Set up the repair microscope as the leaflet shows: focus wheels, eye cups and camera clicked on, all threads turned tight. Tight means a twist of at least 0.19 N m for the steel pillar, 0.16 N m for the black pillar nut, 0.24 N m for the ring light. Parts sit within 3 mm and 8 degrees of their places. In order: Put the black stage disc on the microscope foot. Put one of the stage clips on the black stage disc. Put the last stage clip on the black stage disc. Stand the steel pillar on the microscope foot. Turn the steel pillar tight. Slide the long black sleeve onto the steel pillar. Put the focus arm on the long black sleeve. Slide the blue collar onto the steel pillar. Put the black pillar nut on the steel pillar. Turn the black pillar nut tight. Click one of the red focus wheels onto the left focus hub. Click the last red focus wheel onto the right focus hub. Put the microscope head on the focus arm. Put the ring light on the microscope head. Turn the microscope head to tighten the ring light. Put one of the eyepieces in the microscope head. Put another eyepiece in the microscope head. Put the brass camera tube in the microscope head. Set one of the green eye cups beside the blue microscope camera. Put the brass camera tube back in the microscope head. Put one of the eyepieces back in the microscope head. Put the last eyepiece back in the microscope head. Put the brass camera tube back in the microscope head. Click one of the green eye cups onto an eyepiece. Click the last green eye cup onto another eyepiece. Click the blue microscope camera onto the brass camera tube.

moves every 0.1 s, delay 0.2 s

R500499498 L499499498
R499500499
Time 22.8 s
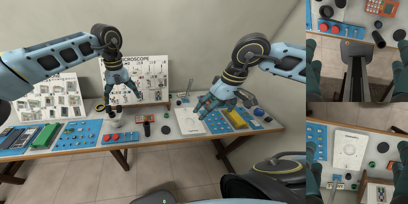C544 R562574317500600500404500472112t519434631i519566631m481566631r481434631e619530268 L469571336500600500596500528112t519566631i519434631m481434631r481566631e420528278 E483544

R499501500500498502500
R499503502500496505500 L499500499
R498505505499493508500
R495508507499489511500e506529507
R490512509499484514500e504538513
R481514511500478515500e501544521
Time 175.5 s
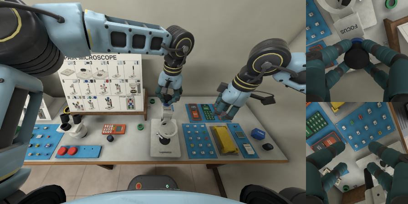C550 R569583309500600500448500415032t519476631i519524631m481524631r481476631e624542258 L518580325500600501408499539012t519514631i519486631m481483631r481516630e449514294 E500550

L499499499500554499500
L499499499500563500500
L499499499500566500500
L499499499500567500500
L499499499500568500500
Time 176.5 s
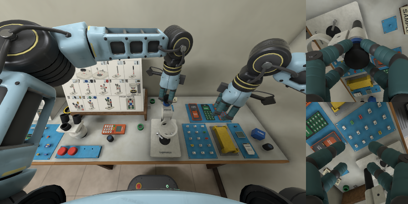C551 R569583308500600500448500415032t519476631i519524631m481524631r481476631e624542258 L518581325500600500545500589010t519512630i519486631m481484631r481516630e446523299 E500550

L500499499500568500500
L500499498500568500500
L499499498500567499500
L499499498500568499500
L499499498500568499500
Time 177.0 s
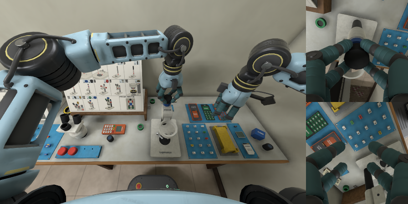C551 R569583308500600500448500415032t519476631i519524631m481524631r481476631e624542258 L518581326500600499600500506010t519512630i519486631m481484631r481516630e446528301 E500550

L499499498500568500500
L499499498500567500500
L499499498500567500500e502505501
L499499498500568499500
L499499498500568499500
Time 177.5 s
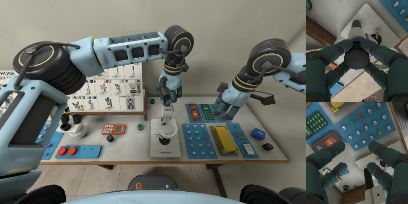C551 R569583308500600500448500415032t519476631i519524631m481524631r481476631e624542258 L518581325499600499556500417010t519512630i519486631m481484631r481516630e446532302 E500550

L498499498500568500500
L498499498500568500500
L498499498500568500500
L498499499500555500500
L498499499500533500500
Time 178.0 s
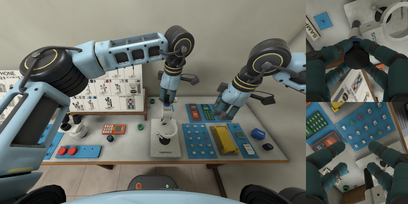C551 R569583308500600500448500415032t519476631i519524631m481524631r481476631e624542258 L518581325499600500457500410010t519512630i519486631m481484631r481516630e446535303 E500550

hold
L499499499
hold
hold
Lt499491496i500516492m500517493r500483493
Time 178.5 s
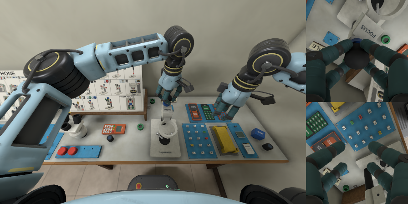C550 R569583309500600500448500415032t519476631i519524631m481524631r481476631e624542258 L518581325499600500419499441010t519512630i519486631m481484631r481516630e446536304 E500550

Lt499500498i500506497m500507497r500493497
Lt499510500i500493500m500495500r500505500
Lt499512501i500489501m500491501r500509501
Lt499512502i500488501m500490501r500509501
Lt500506501
Lt500502500i500497500m500498500r500502500
L499500499
